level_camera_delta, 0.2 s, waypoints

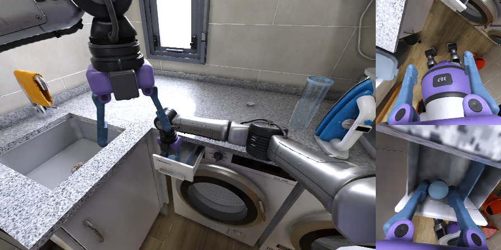R -71 517 472, 2 100 6, 92 0 -38, 39. L -98 182 234, 0 100 0, 92 0 38, 100. Camera 1320, 0 58 81, 100 0 0

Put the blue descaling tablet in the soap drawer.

R500524500500500500490 L500500500
